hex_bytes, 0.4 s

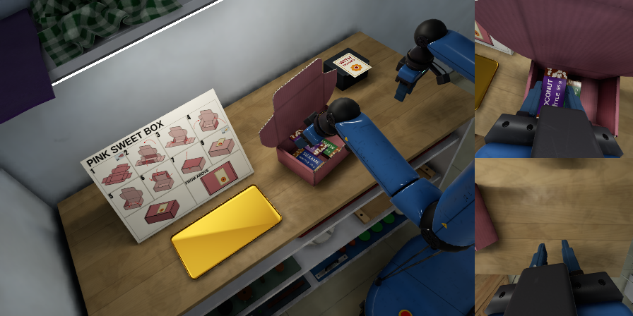R 366 834 825, -10 99 10, 74 0 67, 32. L 48 812 673, -37 83 42, 75 0 66, 47. Base. Camera 927, -15 78 61, 98 19 0

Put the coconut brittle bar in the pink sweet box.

800800800800800800A9F7747F58B48008008008EC800800800
